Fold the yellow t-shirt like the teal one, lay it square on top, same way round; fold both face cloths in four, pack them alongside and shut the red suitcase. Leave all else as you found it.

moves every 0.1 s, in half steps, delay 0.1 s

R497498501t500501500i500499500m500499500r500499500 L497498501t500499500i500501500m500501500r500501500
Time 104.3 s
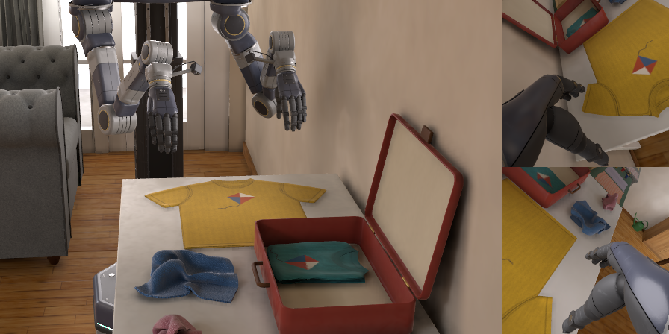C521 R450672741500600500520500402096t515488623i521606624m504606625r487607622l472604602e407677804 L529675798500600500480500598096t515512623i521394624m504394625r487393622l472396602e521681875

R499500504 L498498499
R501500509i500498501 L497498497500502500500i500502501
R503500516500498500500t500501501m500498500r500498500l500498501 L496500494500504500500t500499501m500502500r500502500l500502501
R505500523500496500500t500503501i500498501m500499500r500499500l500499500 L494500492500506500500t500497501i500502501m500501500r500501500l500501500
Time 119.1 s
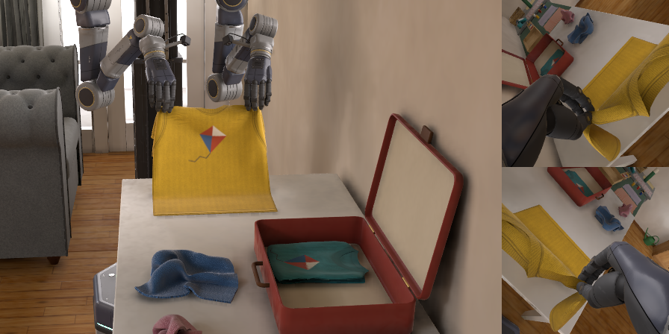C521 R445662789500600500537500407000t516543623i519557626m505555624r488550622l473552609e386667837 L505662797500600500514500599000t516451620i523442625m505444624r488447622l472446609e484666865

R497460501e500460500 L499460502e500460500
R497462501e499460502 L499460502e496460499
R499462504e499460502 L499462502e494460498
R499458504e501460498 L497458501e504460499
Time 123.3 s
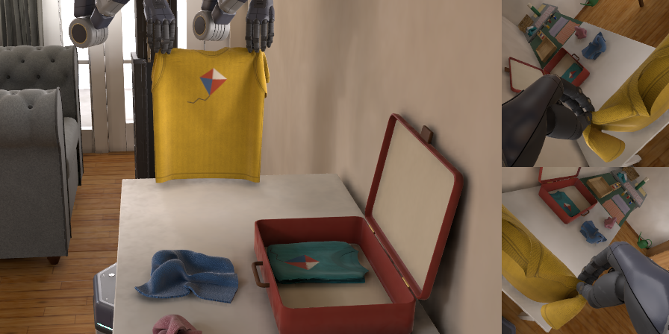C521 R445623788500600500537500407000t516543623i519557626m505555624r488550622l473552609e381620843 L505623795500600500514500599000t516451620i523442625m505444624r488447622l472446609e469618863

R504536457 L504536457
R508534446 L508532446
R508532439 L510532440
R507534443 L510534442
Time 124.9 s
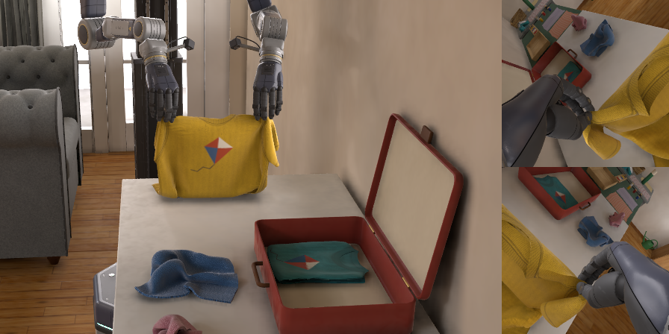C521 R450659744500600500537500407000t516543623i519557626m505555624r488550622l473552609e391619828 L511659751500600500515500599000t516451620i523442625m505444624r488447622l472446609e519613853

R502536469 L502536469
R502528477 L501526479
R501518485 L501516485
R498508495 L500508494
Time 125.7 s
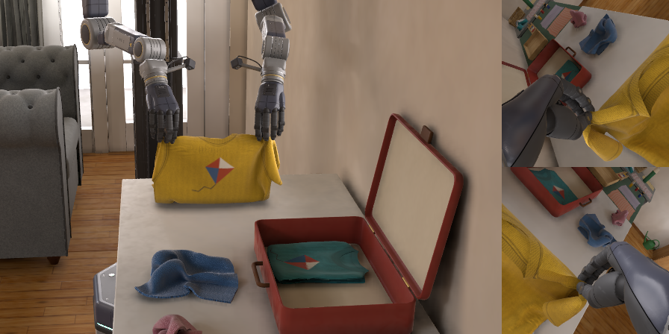C521 R451668737500600500537500407000t516543623i519557626m505555624r488550622l473552609e393618824 L512668744500600500514500599000t516451620i523442625m505444624r488447622l472446609e521611847

hold
hold
hold
hold
hold
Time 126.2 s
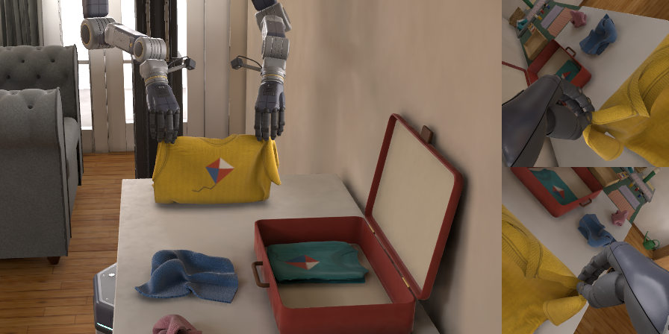C521 R451668737500600500537500407000t516543623i519557626m505555624r488550622l473552609e393618824 L512668744500600500515500599000t516451620i523442625m505444624r488447622l472446609e521611847

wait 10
Re503506497 Le508502496
hold
R497496501e501514496 L497496501e505512498
Re502518494 Le503516497
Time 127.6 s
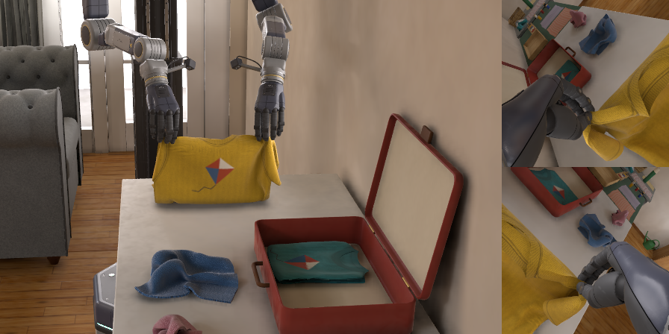C521 R451668737500600500537500407000t516543623i519557626m505555624r488550622l473552609e393620824 L512668744500600500515500599000t516451620i523442625m505444624r488447622l472446609e522612847

Re502520494 Le505520498
Re504520495 Le505518498
R499498502e504524495 Le505522498
Re503526492 Le508524496
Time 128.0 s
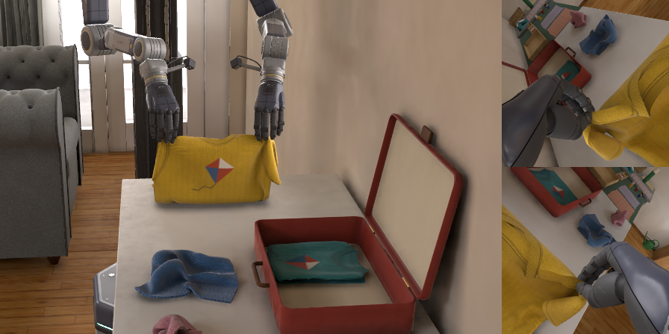C521 R451668737500600500537500407000t516543623i519557626m505555624r488550622l473552609e394625824 L511668744500600500515500599000t516451620i523442625m505444624r488447622l472446609e522617847

Re503528492 Le508524496
Re505530493 Le508526494
Re505532491 Le508528494
Re506534489 L499496502e511530493
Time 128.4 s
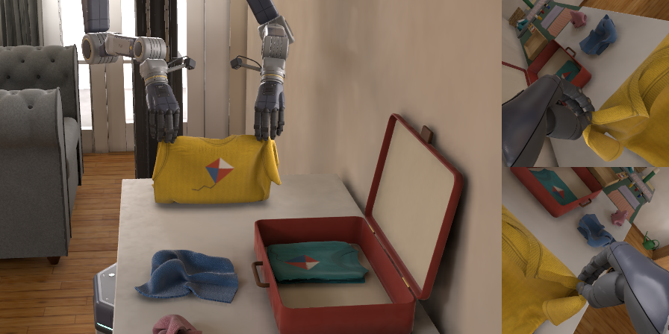C521 R451668737500600500537500407000t516543623i519557626m505555624r488550622l473552609e394631823 L511668744500600500514500599000t516451620i523442625m505444624r488447622l472446609e524623847

Re506534489 Le512530491
Re506536487 Le512530491
Re507536486 Le512530489
Re507536486 Le512530489
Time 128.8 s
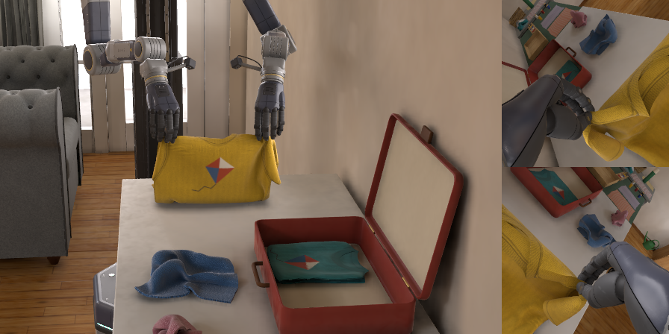C521 R451668737500600500537500407000t516543623i519557626m505555624r488550622l473552609e395640821 L512668744500600500514500599000t516451620i523442625m505444624r488447622l472446609e526630845

Re510534484 Le513530488
Re510534484 Le513528488
Re510534484 Le513528488
Re510534482 Le513528486
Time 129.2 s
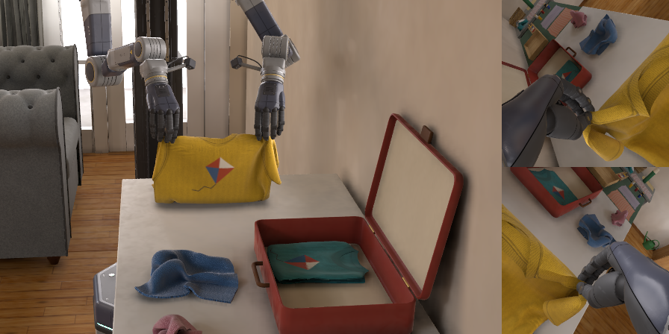C521 R451668737500600500537500407000t516543623i519557626m505555624r488550622l473552609e397647818 L512668744500600500514500599000t516451620i523442625m505444624r488447622l472446609e529637843

Re511534481 Le513528486
Re511532481 Le513526486
Re511530481 Le513524486
Re511530481 Le514524484
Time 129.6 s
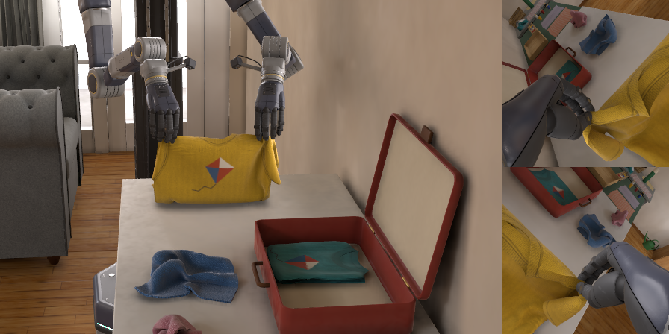C521 R451668737500600500537500407000t516543623i519557626m505555624r488550622l473552609e399655814 L512668744500600500514500599000t516451620i523442625m505444624r488447622l472446609e532643841

Re512530479 Le512524483
Re512530479 Le512524483
Re512528477 Le512522483
Re512528477 Le512522483
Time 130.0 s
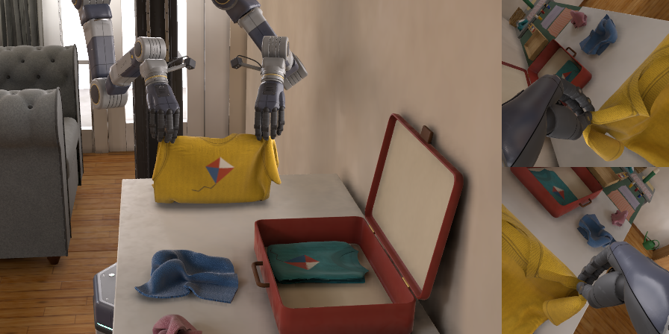C521 R451668737500600500537500407000t516543623i519557626m505555624r488550622l473552609e400660811 L512667744500600500514500599000t516451620i523442625m505444624r488447622l472446609e534648838

Re512526477 Le512522483
Re514526477 Le512520483
Re514524477 Le513520481
Re512524477 Le511520481
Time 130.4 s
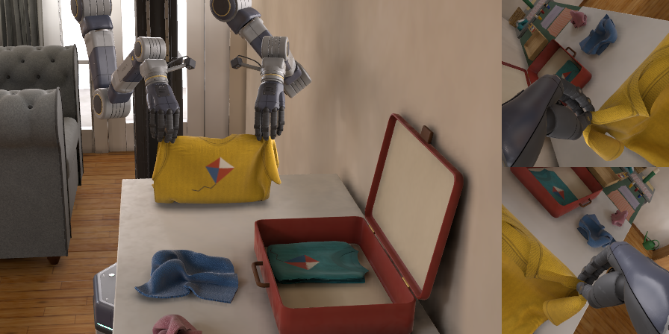C521 R451668737500600500537500407000t516543623i519557626m505555624r488550622l473552609e404668806 L512668744500600500514500599000t516451620i523442625m505444624r488447622l472446609e537654834

Re512524477 Le510518482
Re512520479 L497500503e510516484
Re510516482 Le507514486
Re509512486 Le505510487
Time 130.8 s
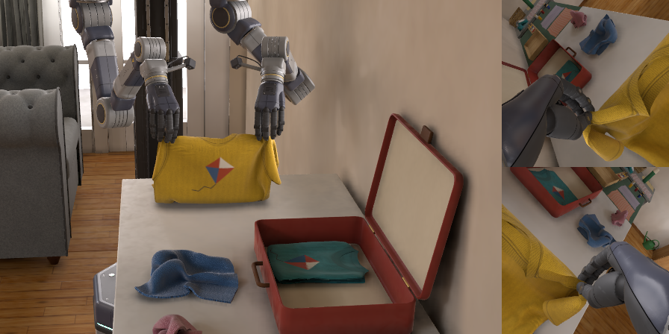C521 R451668737500600500537500407000t516543623i519557626m505555624r488550622l473552609e406672802 L512668744500600500514500599000t516451620i523442625m505444624r488447622l472446609e539657832

Re508510488 Le504508489
Re506510489 Le503508491
R497502501e505508491 Le503506491
Re503506492
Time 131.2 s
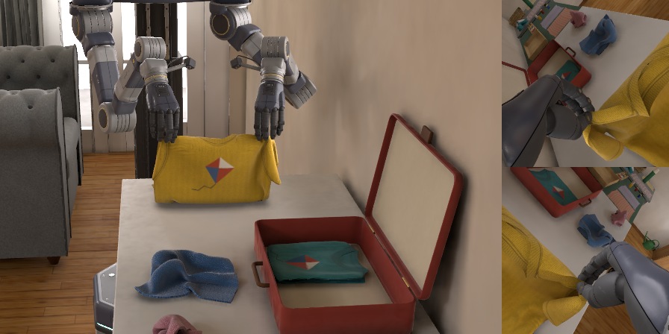C521 R451668737500600500537500407000t516543623i519557626m505555624r488550622l473552609e408675799 L512668744500600500515500599000t516451620i523442625m505444624r488447622l472446609e540660829

hold
Re502502494 L499500502e501502496
hold
hold
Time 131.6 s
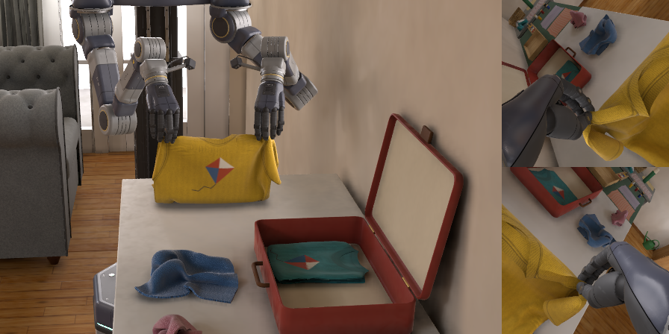C521 R451668737500600500537500407000t516543623i519557626m505555624r488550622l473552609e408675798 L512668744500600500515500599000t516451620i523442625m505444624r488447622l472446609e541660829

hold
L497500501
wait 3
R499506497 L499504496
R499512491 L500512489
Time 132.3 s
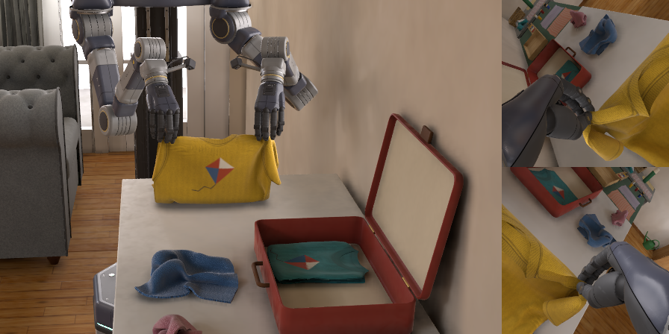C521 R451668737500600500537500407000t516543623i519557626m505555624r488550622l473552609e408676798 L512668744500600500515500599000t516451620i523442625m505444624r488447622l472446609e541660829

R500520481500502500500 L500520483500498500500
R501526473 L500526475
R500534468500502500500 L502534469500498500500
R501538466500502500500 L504538465
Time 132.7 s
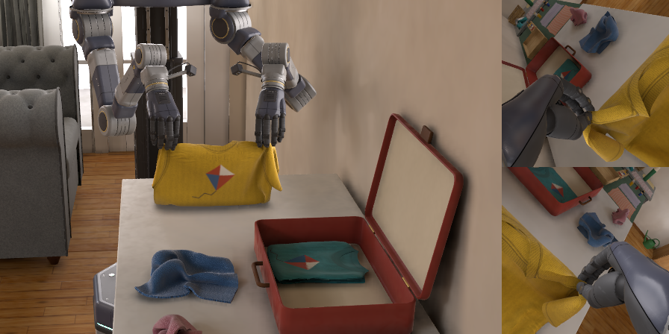C521 R451673731500600500536500407000t516543623i519557626m505555624r488550622l473552609e407676799 L512673739500600500514500599000t516451620i523442625m505444624r488447622l472446609e539661827

R502538465500504500500 L504538465498496499500
R502538463 L502536465
R502536463498502499500 L502536463
R502536463498502499500 L502536463500498500500
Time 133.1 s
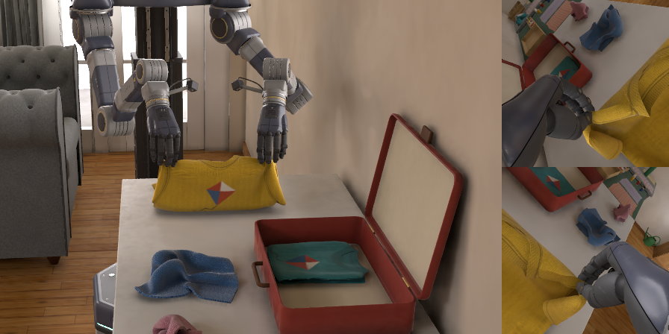C521 R452682723500600501534501406000t516543623i519557626m505555624r488550622l473552609e406676798 L513682730500600500512500599000t516451620i523442625m505444624r488447622l472446609e536662824

R502536463498504499500 L504536463500496500500
R502536463 L505536461498496499500
R502536463 L503536461
R502536463500502500500 L503534461498498499500
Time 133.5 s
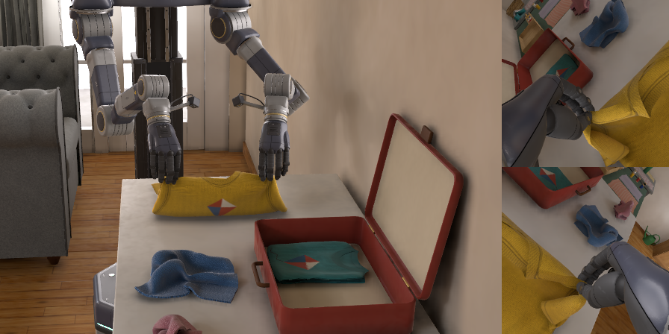C521 R453690714500600500533500405000t516543623i519557626m505555624r488550622l473552609e406675796 L514691721500600500509500600000t516451620i523442625m505444624r488447622l472446609e532662820

R503536461 L505534461
R503534461498502499500 L504534463498498499500
R502534463498502499500 L502534463
R501534460 L503532461500498500500
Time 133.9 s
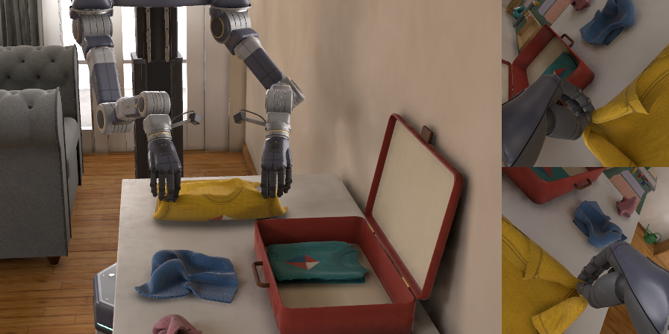C521 R454699705500600500531500405000t516543623i519557626m505555624r488550622l473552609e407672793 L516699713500600500508500600000t516451620i523442625m505444624r488447622l472446609e528660814

R501534460499502497500 L504532459500496500500
R503532461499504497500 L504532459
R502530465 L504530465
R502524471 L504524472498498499500
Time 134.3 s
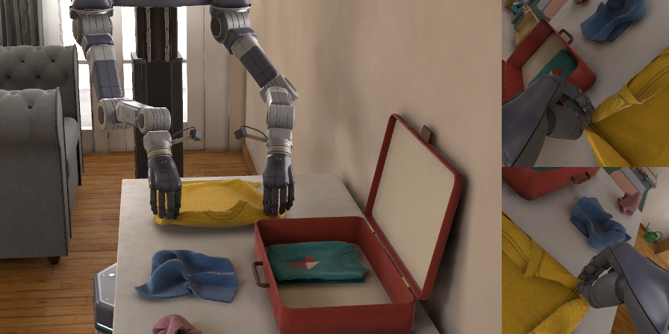C521 R455706696500600500529500404000t516543623i519557626m505555624r488550622l473552609e409666788 L517706703499600501507499600000t516451620i523442625m505444624r488447622l472446609e522655806

R501518479 L501518479
R501510485500502500500 L501510485
R498504493
hold
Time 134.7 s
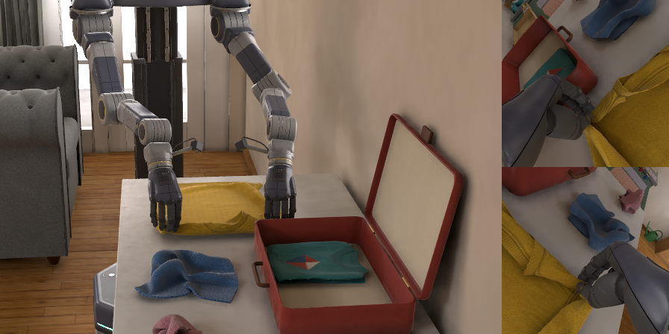C521 R456710691500600501529500404000t516543623i519557626m505555624r488550622l473552609e410663785 L517710699499600500506500600000t516451620i523442625m505444624r488447622l472446609e519653802

L499498504
hold
hold
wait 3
L499498504
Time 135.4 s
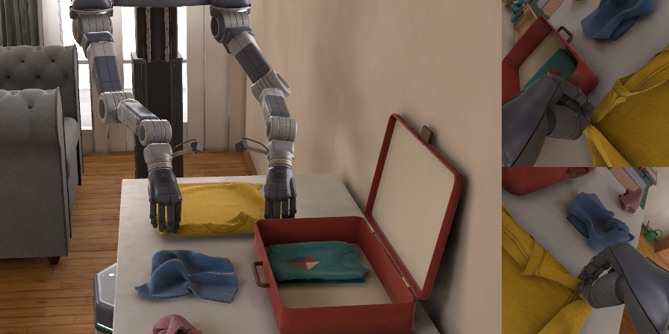C521 R456710691500600500529500404000t516543623i519557626m505555624r488550622l473552609e410662785 L517710698500600500506500600000t516451620i523442625m504444624r488447622l472446609e518652802

Lm500509496
hold
hold
Li496519492r500501500
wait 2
R499498502 Lt506476486
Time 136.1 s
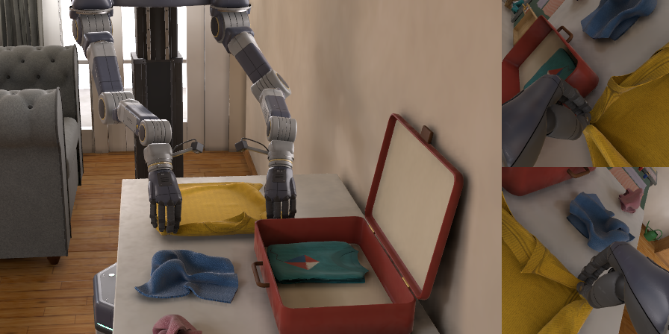C521 R456710691500600500529500404000t516543623i519557626m505555624r488550622l473552609e410662785 L517710698500600500506500600000t513451620i517441625m503444624r488448622l472446609e518652802

Rt504528485i500479491m500492496r500501500l500501500 Lt505479489i503519493m501508497
Rt502515493i501487495m500496498r499503500l500504500 Lt504492497i503513496m501504499r500497500l500498500
Rt499497500i499499498m499503500r500508500l500507500 Lt501509503i502502499m501498500r500493500l500494500
R499498504t499489502i495506500m499504500l500509500 L499498504t500515504i500499500m500496500r500492500l500494500
